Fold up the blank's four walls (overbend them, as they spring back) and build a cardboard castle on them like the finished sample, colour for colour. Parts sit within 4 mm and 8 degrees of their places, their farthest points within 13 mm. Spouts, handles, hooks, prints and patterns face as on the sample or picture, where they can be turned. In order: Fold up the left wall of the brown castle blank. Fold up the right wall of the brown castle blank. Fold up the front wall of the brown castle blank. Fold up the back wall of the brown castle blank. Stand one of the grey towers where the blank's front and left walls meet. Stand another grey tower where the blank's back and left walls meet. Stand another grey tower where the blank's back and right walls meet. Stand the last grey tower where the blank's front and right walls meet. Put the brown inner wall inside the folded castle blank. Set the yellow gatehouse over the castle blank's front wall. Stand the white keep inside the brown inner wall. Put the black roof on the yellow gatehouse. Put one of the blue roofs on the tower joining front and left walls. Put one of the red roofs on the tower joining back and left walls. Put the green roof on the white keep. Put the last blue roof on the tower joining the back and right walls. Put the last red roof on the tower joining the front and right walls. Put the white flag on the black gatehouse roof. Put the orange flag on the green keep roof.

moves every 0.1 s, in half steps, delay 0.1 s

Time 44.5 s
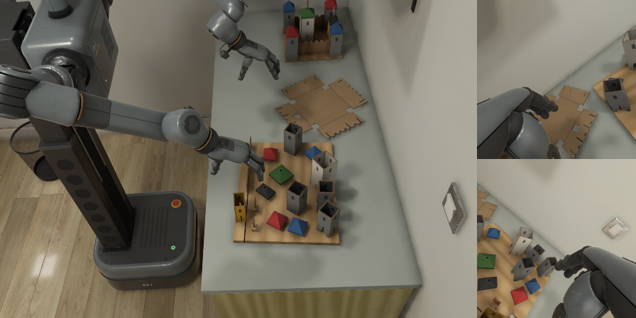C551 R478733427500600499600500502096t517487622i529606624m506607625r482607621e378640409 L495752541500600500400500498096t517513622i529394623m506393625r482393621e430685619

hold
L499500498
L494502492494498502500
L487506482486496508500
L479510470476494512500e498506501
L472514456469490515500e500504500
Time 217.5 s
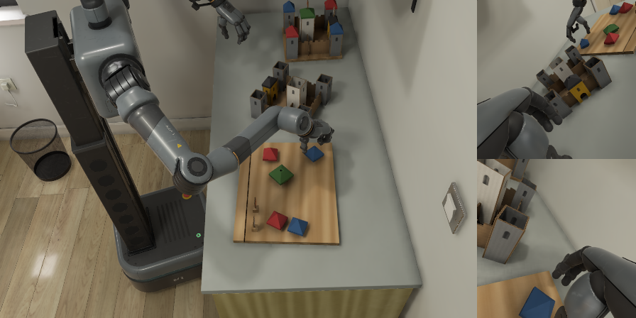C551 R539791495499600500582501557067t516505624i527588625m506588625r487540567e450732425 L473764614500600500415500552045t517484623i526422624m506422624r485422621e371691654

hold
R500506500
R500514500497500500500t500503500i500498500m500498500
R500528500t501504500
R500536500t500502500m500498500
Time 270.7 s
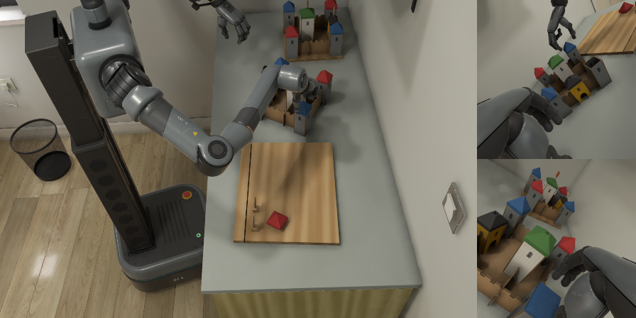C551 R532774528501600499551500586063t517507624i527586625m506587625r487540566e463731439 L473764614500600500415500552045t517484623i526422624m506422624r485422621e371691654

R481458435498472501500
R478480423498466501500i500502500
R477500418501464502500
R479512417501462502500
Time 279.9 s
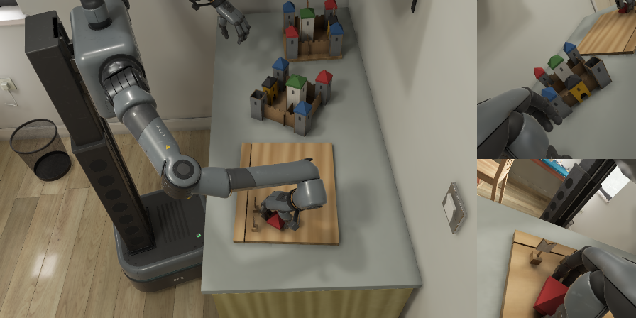C551 R503803430500600500419500559047t517515624i526579625m506577625r487540566e444725417 L473764613500600500415500552045t517484623i526422624m506422624r485422621e371691654

Ri500495500
Rt500503500i500499500m500498500
Rt500510499i500498500m500495500r500500498
Rt501514498i500497499m500493499r500500497
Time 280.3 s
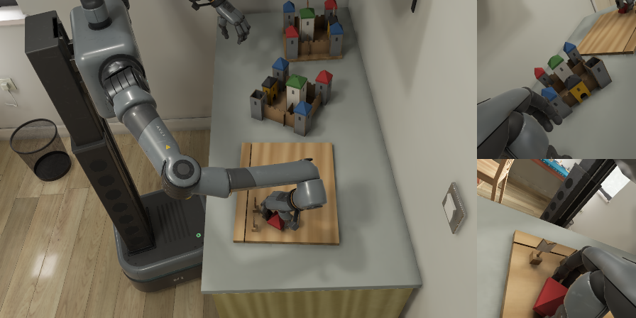C551 R503803430500600500419500559047t517513624i526576625m506577624r487540567e444725417 L473764613500600500415500552045t517484623i526422624m506422624r485422621e371691654

Rt501513498i500495499
Rt501513498i500494499m500492498r500500497
R500494500r500500497
R500488500r500500497
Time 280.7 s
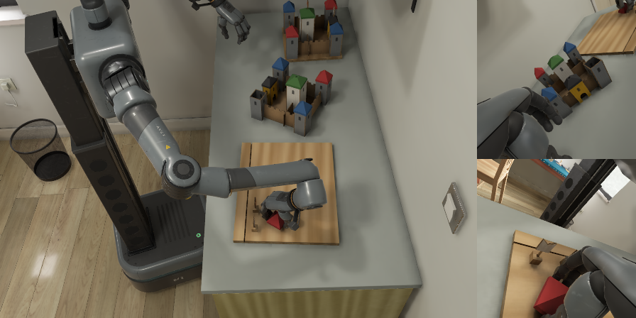C551 R503803430500600500419500559044t517516623i526577625m506576625r487540563e444724417 L473764613500600500415500552045t517484623i526422624m506422624r485422621e371691654

R500478500r500500497
R500472500
R498476501r500501497
R498484501
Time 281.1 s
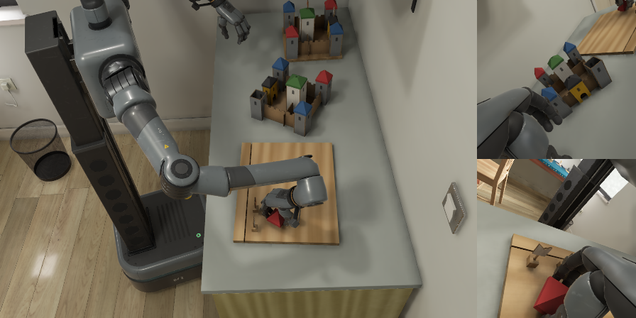C551 R503799430500600499419500559044t517516623i526577625m506576625r487540560e444723416 L473764613500600500415500552045t517484623i526422624m506422624r485422621e371691654

R499492498
Rr500501499
hold
hold
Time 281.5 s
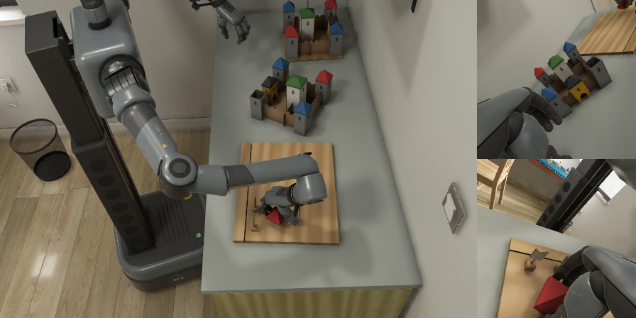C551 R503797430500600500419500559044t517516623i526577625m506576625r487542557e443721415 L473764613500600500415500552045t517484623i526422624m506422624r485422621e371691654

R500492503
R499482508
R498476528
R497474551
R494476575500498500500
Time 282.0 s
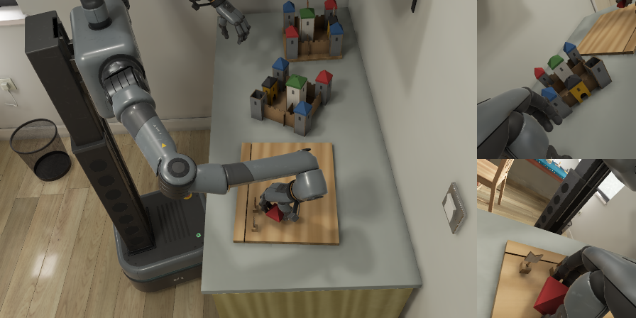C551 R503794433500600500419500559044t517516623i526577625m506576625r487542557e443720415 L473764613500600500415500552045t517484623i526422624m506422624r485422621e371691654

R490480595
R490482605500498500500e510504508
R490480605e515506511
R490480605503498500500e520514518
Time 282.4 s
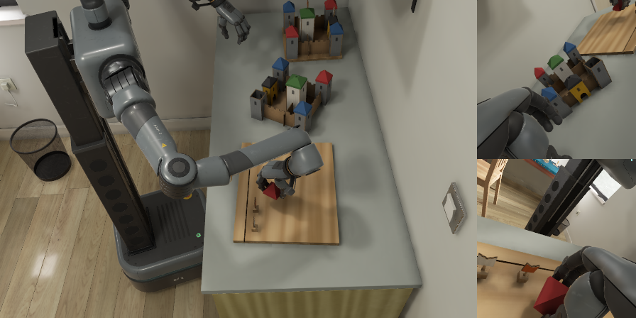C551 R502789452500600499418501558044t517516623i526577625m506576625r487542557e444720415 L473764613500600500415500552045t517484623i526422624m506422624r485422621e371691654

R491482602503498500500
R492482603502498499500
R491482602500498500500
R489482603500496500500
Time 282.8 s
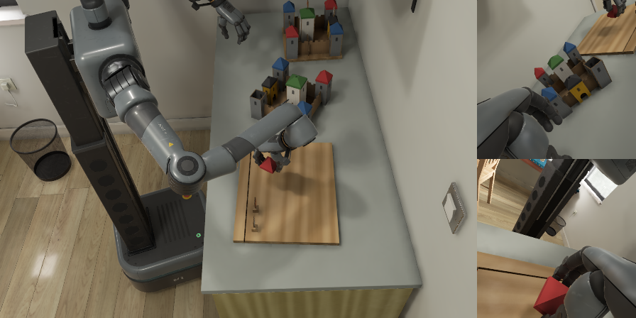C551 R500785474500600500417500556044t517516623i526577625m506576625r487542557e449724420 L473764613500600500415500552045t517484623i526422624m506422624r485422621e371691654

R490480605
R492480603502498499500
R491482602503498500500
R489482603
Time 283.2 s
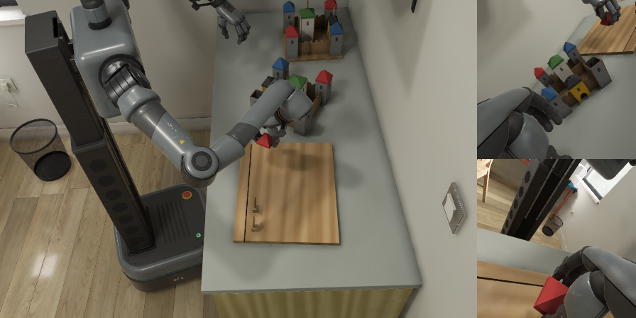C551 R499781497500600499416501555044t517516623i526577625m506576625r487542557e456729429 L473764614500600500415500552045t517484623i526422624m506422624r485422621e371691654

R489482603502498499500
R492480603
R492480603502498499500
R490482605500496500500
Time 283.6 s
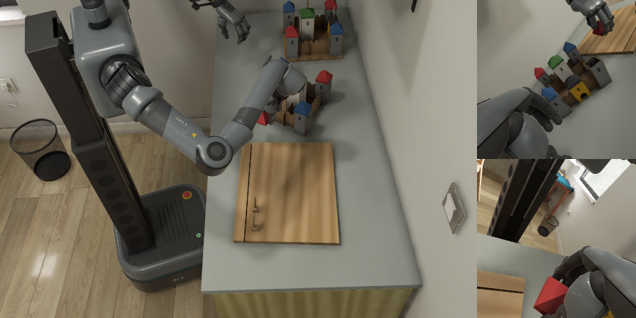C551 R497777522500600500415500553044t517516623i526577625m506576625r487542557e466734446 L473764613500600500415500552045t517484623i526422624m506422624r485422621e371691654

R491482602e534496574
R491482602502498499500
R492486596
R493502573502498499500
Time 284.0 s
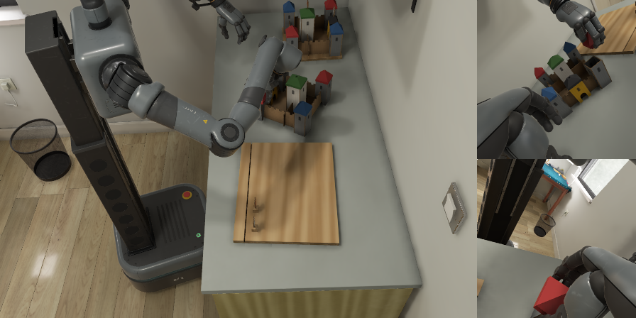C551 R495773544501600500414501551044t517516623i526577625m506576625r487542557e473733463 L473764614500600500415500552045t517484623i526422624m506422624r485422621e371691654

R495520545
R498526521
R499522508
R500514500
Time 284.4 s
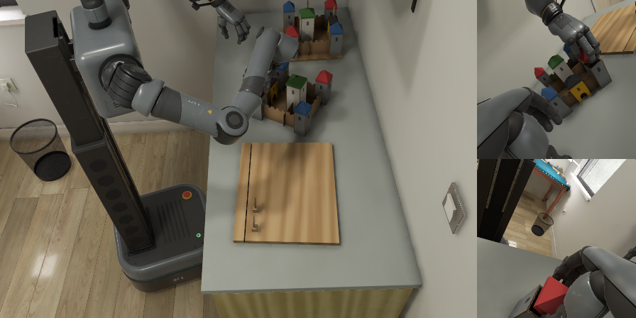C551 R494777553501600500414501551044t517516623i526577625m506576625r487542557e473735468 L473764614500600500415500552045t517484623i526422624m506422624r485422621e371691654

hold
hold
hold
R499504498501500502500
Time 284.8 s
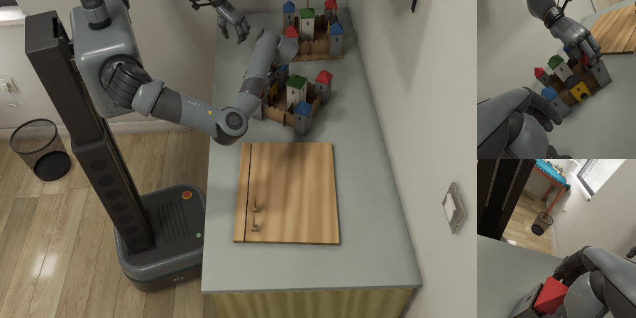C551 R494778553501600500414501551044t517516623i526577625m506576625r487542557e473735468 L473764614500600500415500552045t517484623i526422624m506422624r485422621e371691654

R497510500502498503500
R497514500
R497516500
R500518500
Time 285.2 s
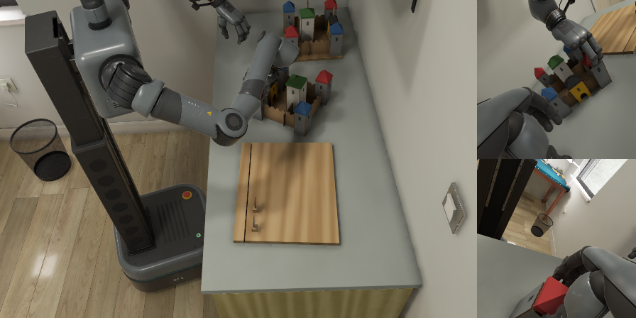C551 R494781553500600501413499550044t517516623i526577625m506576625r487542557e472736468 L473764613500600500415500552045t517484623i526422624m506422624r485422621e371691654

R500516500
R499514498
R499512498
R500508500
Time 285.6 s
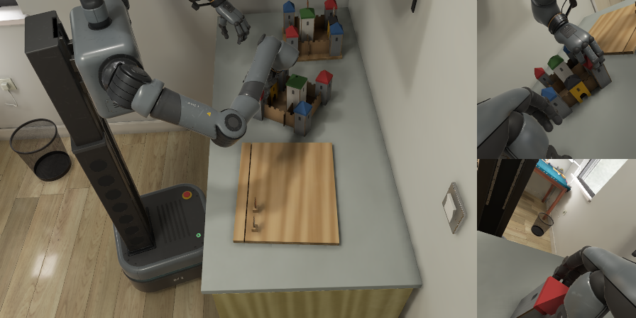C551 R494783553500600501413499550044t517516623i526576625m506576624r487542557e472737469 L473764613500600500415500552045t517484623i526422624m506422624r485422621e371691654

hold
hold
R500500500
hold
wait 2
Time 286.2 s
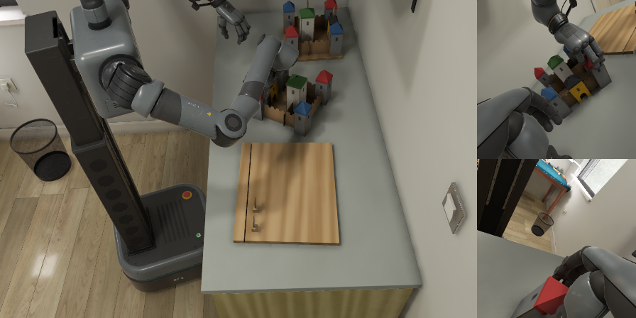C551 R494783553500600501413499550044t517515623i526576625m506576624r487542557e472737469 L473764613500600500415500552045t517484623i526422624m506422624r485422621e371691654

R500500500
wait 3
Rt501509500i500496500m500494499
Rt500503500i500499500m500498500
Rt500499500i500501500m500501500
Rt500499500i500502500m500501500
Rt500498500i500502500m500502500
Rt500498500i500503500m500503500
Rt500494500i501506500m500507500r500499502
Rt500496500r500499505
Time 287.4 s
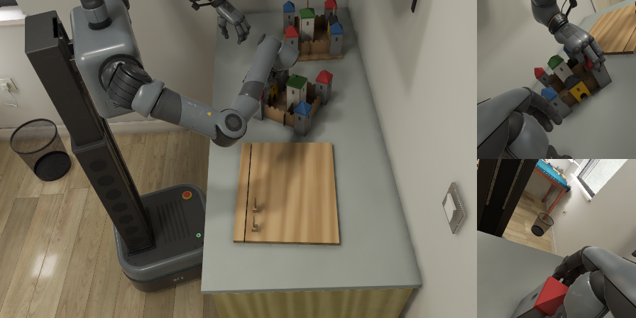C551 R494783553500600501413499550050t517513624i526579625m506579625r487542557e472737469 L473764614500600500415500552045t517484623i526422624m506422624r485422621e371691654

Rr500498506
Rr500499506
R500498500t500498500i500502500m500502500r500500504
R499492498i500502500r500500503
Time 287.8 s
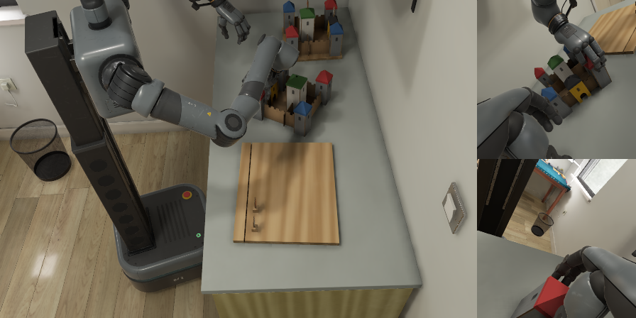C551 R494783553500600501413499550059t517509624i527584625m506584625r487540563e472737469 L473764614500600500415500552045t517484623i526422624m506422624r485422621e371691654

R499482496
R499462488m500501500
R498448477500498500500t500503500i500497500m500497500
R497450451500494500500t500509500i499491500m500491500
